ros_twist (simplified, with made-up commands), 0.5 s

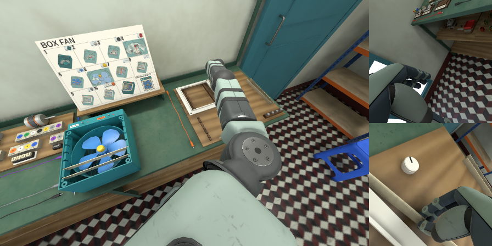R 448 -681 29, 8 19 -98, -34 -92 -20, 0, tips 13 33 104, 21 42 105, 5 45 104, -8 34 52. L 141 588 169, 0 0 -100, -63 -78 0, 81, tips 13 10 103, 18 -89 104, 3 -89 105, -11 -90 102. Base. Head -43 57. Camera 105 -48 639, 40 -37 -84, -68 -74 0

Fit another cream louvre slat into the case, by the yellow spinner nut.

right_twist: {linear: {x: -0.008, y: 0.039, z: 0.097}, angular: {x: -0.01, y: 0.01, z: 0.09}}
right_gripper: {position: 0.000}
right_thumb: {thumb_x: 0.013, thumb_y: 0.053, thumb_z: -0.057}
right_index: {index_x: -0.011, index_y: -0.032, index_z: -0.024}
right_middle: {middle_x: -0.003, middle_y: -0.031, middle_z: -0.026}
right_ring: {ring_x: 0.000, ring_y: 0.000, ring_z: -0.005}
left_twist: {linear: {x: 0.000, y: 0.000, z: 0.000}, angular: {x: 0.00, y: 0.00, z: 0.00}}
left_gripper: {position: 0.081}
left_thumb: {thumb_x: 0.000, thumb_y: 0.000, thumb_z: 0.000}
left_index: {index_x: 0.000, index_y: 0.000, index_z: 0.000}
left_middle: {middle_x: 0.000, middle_y: 0.000, middle_z: 0.000}
left_ring: {ring_x: 0.000, ring_y: 0.000, ring_z: 0.000}
cmd_vel: {linear: {x: 0.000, y: 0.000}, angular: {z: 0.000}}
head: {pan: 0.00, tilt: 0.00}
